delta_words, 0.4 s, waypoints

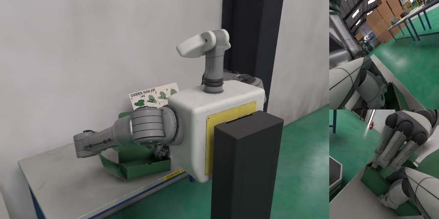R -33 897 1397, 0 100 0, -84 0 -54, 5, tips 17 40 134, 25 63 135, 7 61 134, -11 58 131. L -9 834 1331, 17 98 13, -90 20 -39, 0, tips 23 -48 87, 18 -53 135, 6 -47 80, -11 -43 72. Base. Camera 1726, -1 39 92, 100 3 0

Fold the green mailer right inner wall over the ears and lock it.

R left 1 down 2 away 1 tipaway 0 close 5t497512497i499495498m500497498r500499500 L left 2 down 17 tipleft 1t500500501i499495502m500500500r500500500 B500500500
